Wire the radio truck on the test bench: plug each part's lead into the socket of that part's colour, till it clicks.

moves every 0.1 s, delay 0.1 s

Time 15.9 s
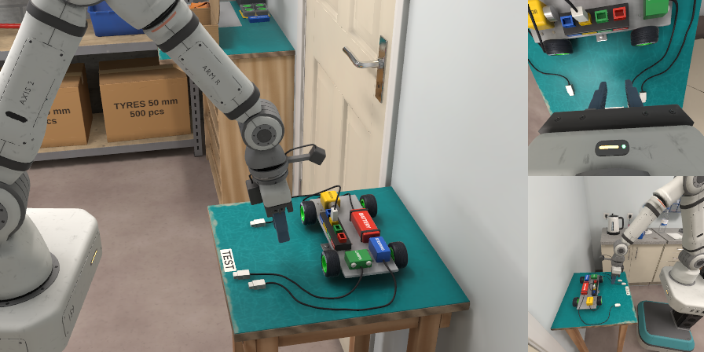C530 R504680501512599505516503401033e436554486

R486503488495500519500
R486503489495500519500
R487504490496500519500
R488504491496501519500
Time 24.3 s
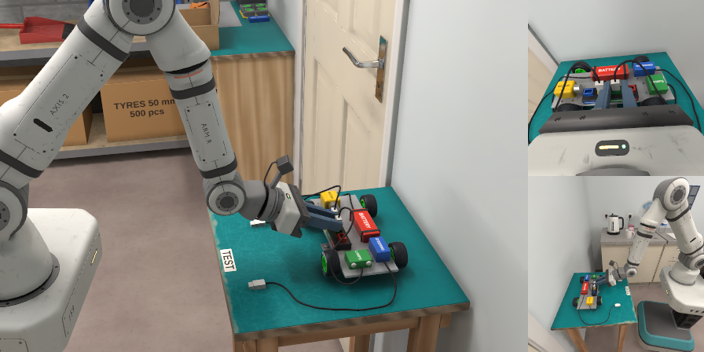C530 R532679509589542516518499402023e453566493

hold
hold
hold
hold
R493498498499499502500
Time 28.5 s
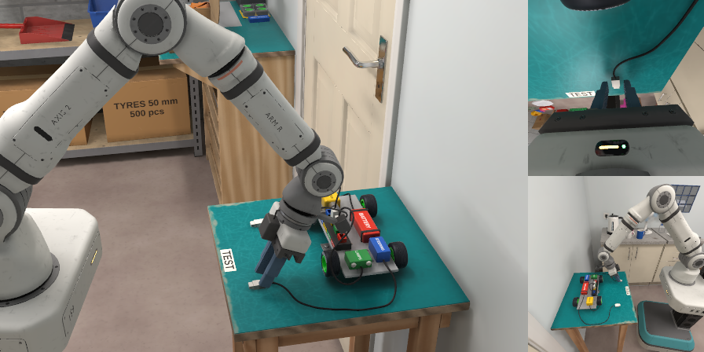C530 R495693484458590493519501402028e459570483

hold
R499502500500500500497
R500500500
R500500500500500500473
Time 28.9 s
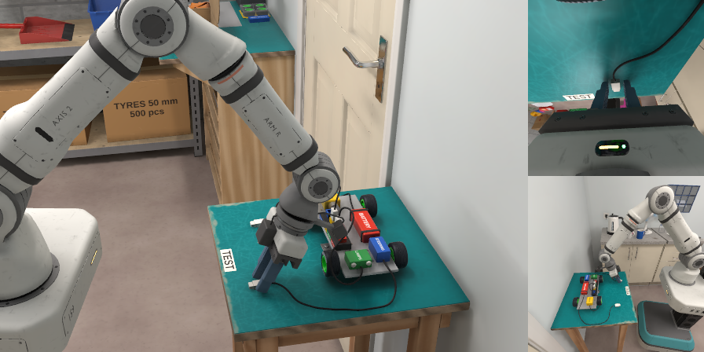C530 R494695484458590493519501402025e459571483

hold
hold
hold
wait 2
R501490501501501494500
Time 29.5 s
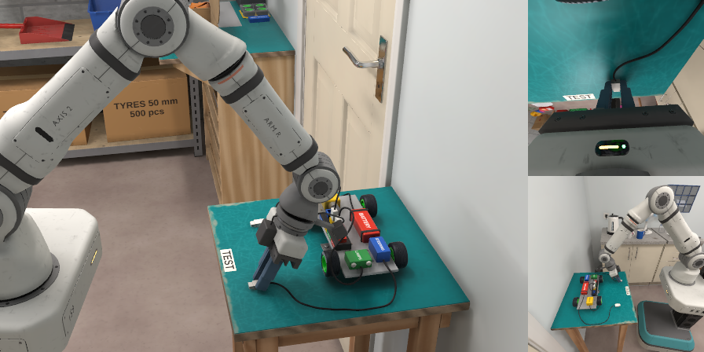C530 R494695484458590493519501402015e459571483

R502481503502501488500
R502475505503501483500
R504477508504501482500
R506479511505501481500
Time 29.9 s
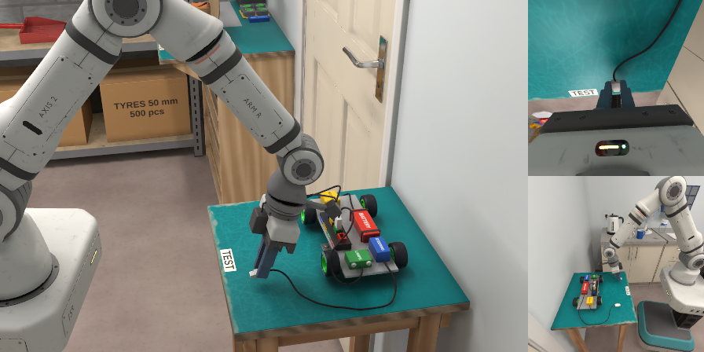C530 R495688485474596496518500402015e451563483

R507480513505500480500
R509482516505500479500
R511484519504500480500
R512486521505499480500
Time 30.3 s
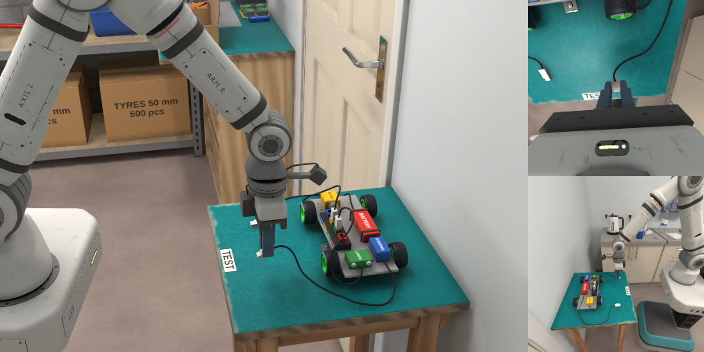C530 R499680491502600502518501402015e437554482

R513487523505499480500
R514489524505499480500
R515491526505499480500
R517493527505498480500
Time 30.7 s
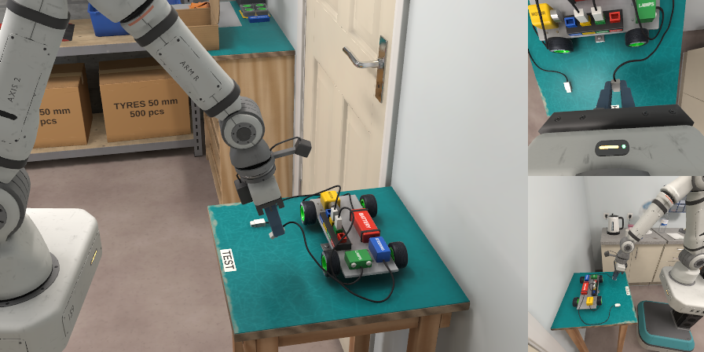C530 R504676500529595508519502402015e428550484

R517494527505499479500
R518496527505499479500
R519498527505500480500
R520500525505500480500
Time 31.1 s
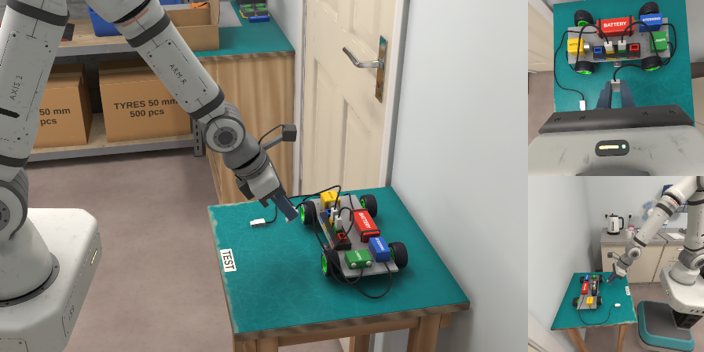C530 R511674510554583514522503402015e427549487

R519502522504501479500
R518503519504501479500
R518503516503502479500
R518503513503502480500
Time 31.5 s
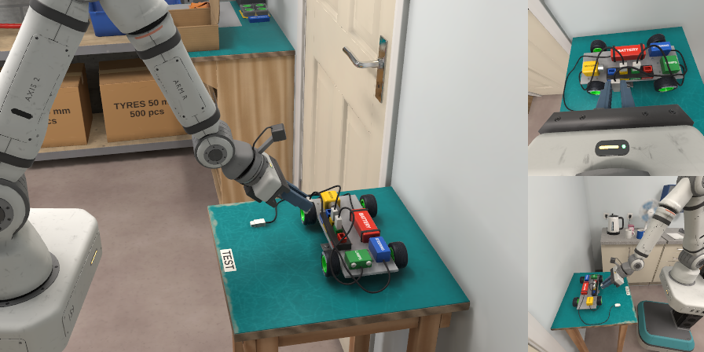C530 R519675519575563517521501402015e434554494

R517503510502503481500
R519503507502502486500
R519503505501501492500
R514501503501501497500
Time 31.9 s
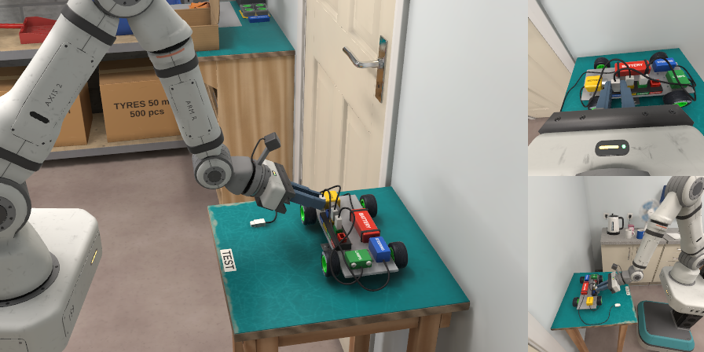C530 R527676523588545516518499402015e445562501

R507500502
hold
hold
hold
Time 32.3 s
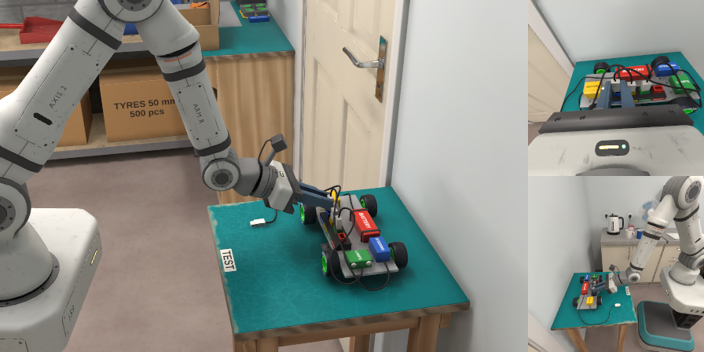C530 R530676523589543515517500402015e447564502

R500500499500499499500
R501502499500499498500
R501504499500499498500
R500506500
R500506500
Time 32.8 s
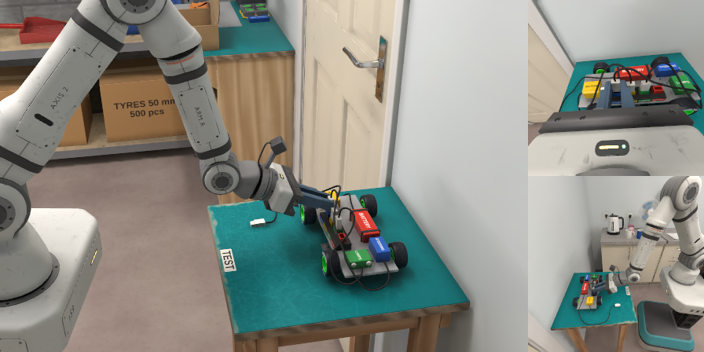C530 R530677523589542516518499402015e449565502

R500508500
R500510500
R500512500
R501514500
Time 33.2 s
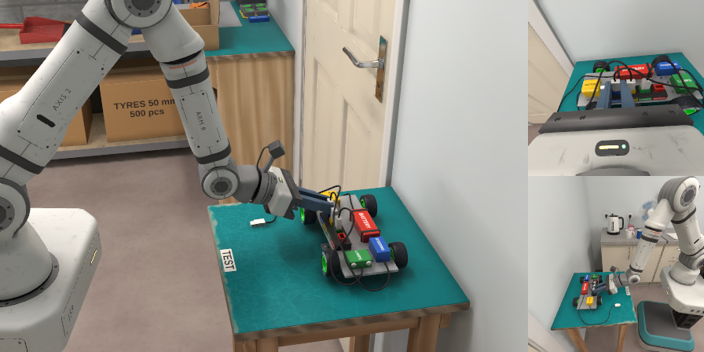C530 R530678523590540517518499402015e450567503

R501513500
R501510500
R501506500
R501503500
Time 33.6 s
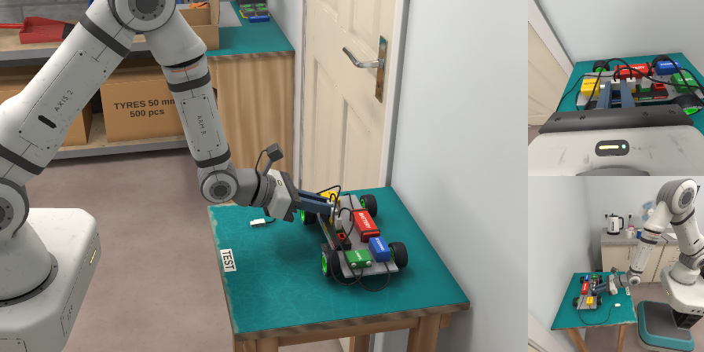C530 R530679523591538517518499402015e452568503

R500499500
hold
hold
R500498500
